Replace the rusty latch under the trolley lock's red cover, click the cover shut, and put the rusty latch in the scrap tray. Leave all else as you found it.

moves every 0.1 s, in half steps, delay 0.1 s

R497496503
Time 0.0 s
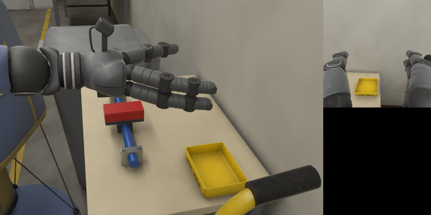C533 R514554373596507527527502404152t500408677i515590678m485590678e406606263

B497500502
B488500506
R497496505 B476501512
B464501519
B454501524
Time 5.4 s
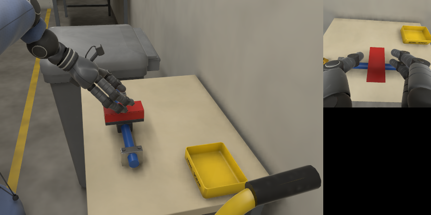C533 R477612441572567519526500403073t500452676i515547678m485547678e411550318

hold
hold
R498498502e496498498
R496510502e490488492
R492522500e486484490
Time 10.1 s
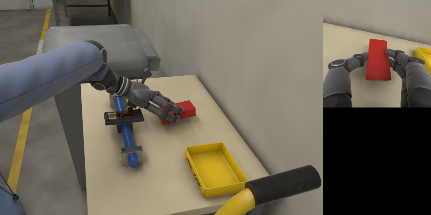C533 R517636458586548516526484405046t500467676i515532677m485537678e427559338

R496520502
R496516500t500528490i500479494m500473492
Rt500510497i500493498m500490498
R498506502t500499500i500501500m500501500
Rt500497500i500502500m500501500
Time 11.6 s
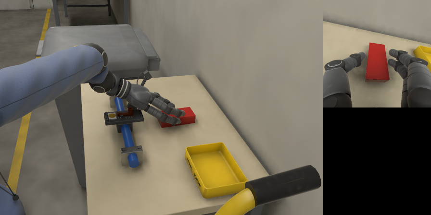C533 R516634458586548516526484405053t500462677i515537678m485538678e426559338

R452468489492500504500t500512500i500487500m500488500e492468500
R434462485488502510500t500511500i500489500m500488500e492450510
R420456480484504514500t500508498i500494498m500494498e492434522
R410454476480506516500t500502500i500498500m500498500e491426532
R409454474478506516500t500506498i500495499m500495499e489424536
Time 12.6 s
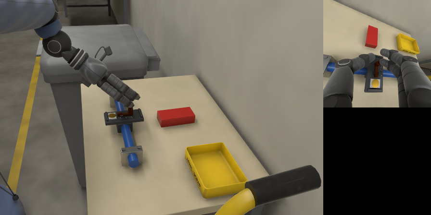C533 R481618447577564498527466410009t500485673i515516676m485517676e418524348

R484500496498502502500e484464514
R494498500498502502500e492482510
Re496494502
hold
hold
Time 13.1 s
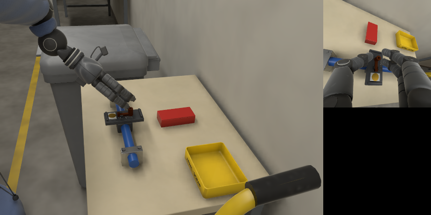C533 R478618445576565497526465410021t500478676i515521678m485521678e413514352

hold
hold
R506504498e502504496
R514512494498502502500e500498500
R514516492498502504500e498496504
R508516494t500504500i500496500m500496500e498496502
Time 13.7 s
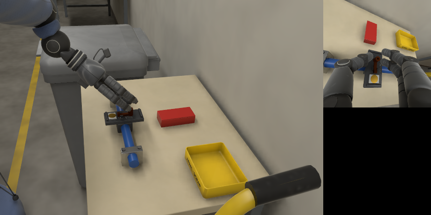C533 R480620444575566495526464410022t500477676i515521678m485521678e413513353

R504514494t500505500i500495500m500495500e502504498
R504512496i500495500m500495500
R502506498t500505500i500495500m500495500
Rt500505500i500495500m500495500
Rt500505500i500495500m500495500
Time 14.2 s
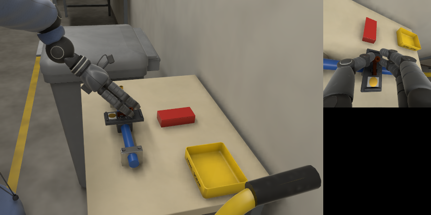C533 R482624443574567495526465410009t500484677i515515678m485516678e413512354

Rt500499500i500495500m500500499
Ri500495500m500500499
Ri500495500
Rt500506498i500499499m500495499
Rt500510497i500497498m500492498
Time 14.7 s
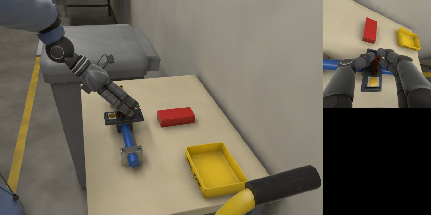C533 R482624443574567495526465410007t500483677i515508678m485516678e413512354

Rt500512496i500496497m500490497
hold
Rm500489496
R498490500t500508497
R498482500
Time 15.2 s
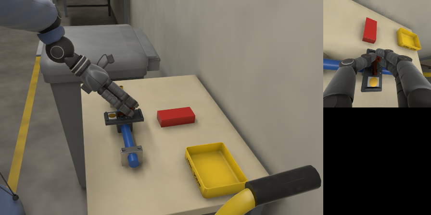C533 R482624443574567495526465410001t500487676i515505675m485515679e413512354

R498476502
R498474502
R498476502
R498480502
R498486502
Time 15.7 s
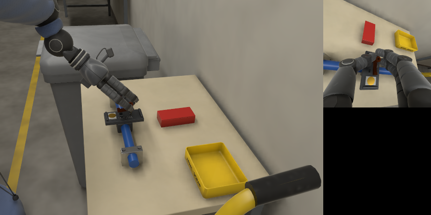C533 R482618443574567495526465410001t500487676i515504675m485515679e411510352

hold
hold
hold
R502494514
R505492528
R513502548496502500500
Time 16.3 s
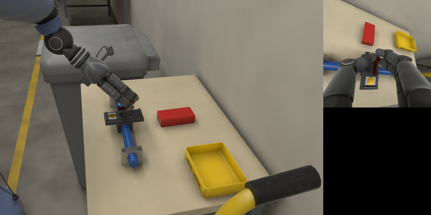C533 R482617444574567495526465410001t500487676i515504675m485515679e411510353

R519514564494504500500e530496587
R522526579494504502500e536504605
R524530587492504502500e540514611
R526536589492504500500e542524615
R526540585492504500500e534524613
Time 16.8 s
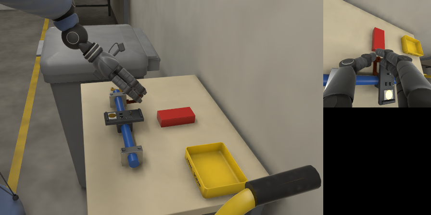C533 R488622461573567490524461411001t500487676i515504675m485515679e419510377

R520538572494502500500e514504612
R517536560496502500500e504500598
R509530540e507512564
R505530524498500500500
R502522510
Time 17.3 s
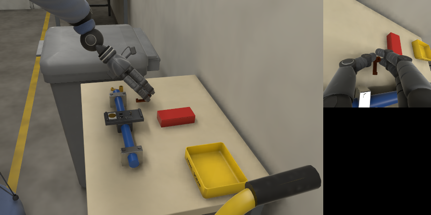C533 R494633479572567484522456413001t500487676i515504675m485515679e423512405

R500518504
R498514502
R498512502t500505498m500491497
Rt500502499m500497499
R498496502t500499500i500501500m500501500
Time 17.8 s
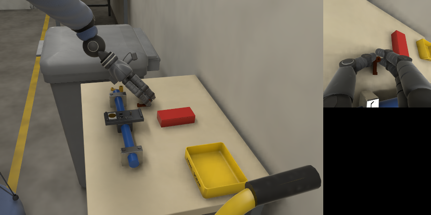C533 R495639480572567484522456413001t500487676i515504675m485516679e425516408

Rt500498500i500503500m500502500
R498494502t500497500i500504500m500503500
R498494502t500496500i500505501m500504500
R498494502t500494500i500511502m500505499
Ri500511502m500502499
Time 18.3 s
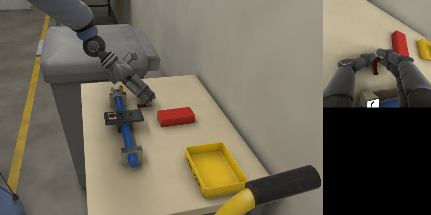C533 R495639480572567484522456413009t500482676i515509676m485520679e425515408

Ri500509502m500500499
Ri500505501
Rt500499500
hold
Ri500501500
R498494500
R498482500
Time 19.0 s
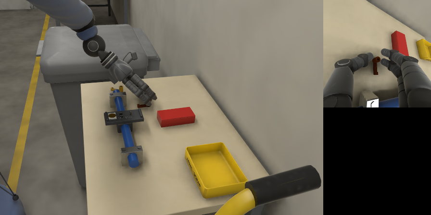C533 R495638480572567484522456413020t500478676i515520678m485521678e424515408

R496468502t500499500i500502500m500501500
R490464508
R484468516500504500500e488482514
R469476527502510498500e471464557
R453478541504518498500e464460587
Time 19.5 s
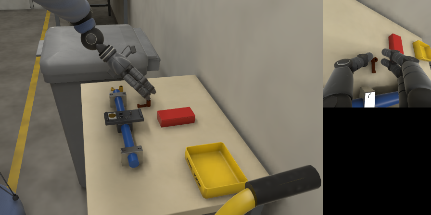C533 R493632482572567484521456413022t500477676i515522678m485522678e422511408

R437480557506526498500e472480601
R429484564506532498500e478498608
R427488564506532496500e463494619
R429492560506532496500e433472631
R437498555506528498500e419466626
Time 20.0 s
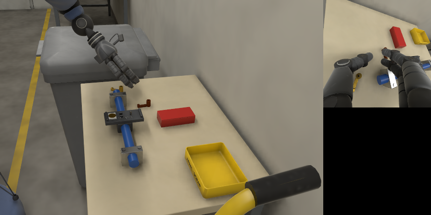C533 R477628495569567471499461408022t500477676i515522678m485522678e412504435

R447504547504522498500e426476608
R465514533504514498500e456498573
R480522520502508500500e489514540
R490516506
R496504500
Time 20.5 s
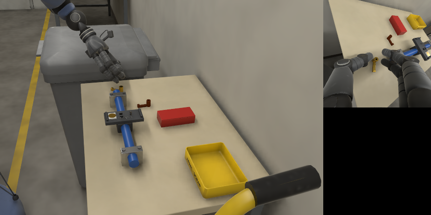C533 R465631506564566461481465408022t500477676i515522678m485522678e397500461

R496500500
hold
hold
hold
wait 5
R506508492
